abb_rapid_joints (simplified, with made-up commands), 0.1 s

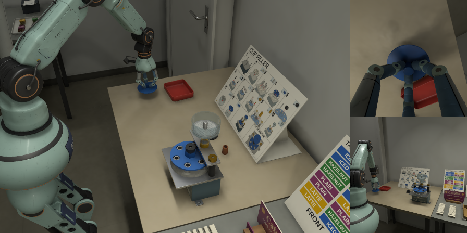R joints -31 45 93 -4 37 5, 457 287 864, 0 1 -100, 87 50 1, 15, tips 0 -16 146, 13 8 146, -14 8 146. Torso joints 307. Base. Camera 213 -1031 1727, 22 75 -62, 96 -29 -2
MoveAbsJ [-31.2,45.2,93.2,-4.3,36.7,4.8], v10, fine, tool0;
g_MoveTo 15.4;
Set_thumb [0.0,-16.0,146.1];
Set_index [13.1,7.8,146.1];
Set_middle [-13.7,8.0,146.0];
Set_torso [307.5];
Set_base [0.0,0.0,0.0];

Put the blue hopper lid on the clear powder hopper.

MoveAbsJ [-28.3,39.9,96.1,-3.8,39.4,1.9], v300, fine, tool0;
g_MoveTo 0.9;
Set_thumb [0.0,-3.0,139.7];
Set_index [-3.9,-1.9,135.9];
Set_middle [2.9,-1.2,136.5];
Set_base [-0.1,0.0,0.0];
